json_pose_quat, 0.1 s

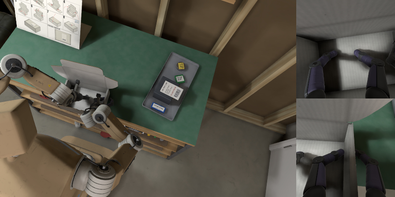R 433 -103 23, 74 0 -68, 9 -99 9, 17, tips 0 -12 141, 0 22 146. L 410 39 19, 45 0 -89, 1 -100 0, 44, tips 0 30 146, 0 -30 146. Base. Camera 39 -371 1230, 37 3 -93, 32 -94 9
{"right": {"position": [0.433, -0.103, 0.023], "rotation": [0.025, 0.914, 0.059, 0.401], "gripper": 0.017, "thumb": [0.000, -0.012, 0.141], "index": [0.000, 0.022, 0.146]}, "left": {"position": [0.410, 0.039, 0.019], "rotation": [0.001, -0.973, -0.005, -0.230], "gripper": 0.044, "thumb": [0.000, 0.030, 0.146], "index": [0.000, -0.030, 0.146]}, "base": [0.000, 0.000, 0.000]}

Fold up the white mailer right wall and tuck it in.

{"right": {"position": [0.442, -0.112, 0.035], "rotation": [-0.006, 0.915, 0.044, 0.402], "gripper": 0.037, "thumb": [0.000, -0.028, 0.146], "index": [0.000, 0.025, 0.146]}, "left": {"position": [0.409, 0.038, 0.011], "rotation": [0.001, -0.974, -0.006, -0.226], "gripper": 0.046, "thumb": [0.000, 0.031, 0.147], "index": [0.000, -0.032, 0.147]}}
